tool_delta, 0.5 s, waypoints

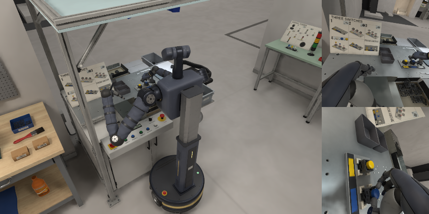R -162 1188 1825, 4 94 34, -98 -2 17, 12, tips 17 28 106, 17 65 108, 7 44 65, -10 42 58, -22 41 52. L -339 989 1347, 54 71 45, 70 -9 -71, 96, tips 15 12 123, 21 -106 124, 4 -106 125, -13 -107 122, -28 -104 102. Base. Camera 1350, -1 64 77, 100 2 0

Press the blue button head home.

R492499488500501499504t500497500i500503500m500500507r500498504l500500503 L500500500499500500500t500500500 B500500501
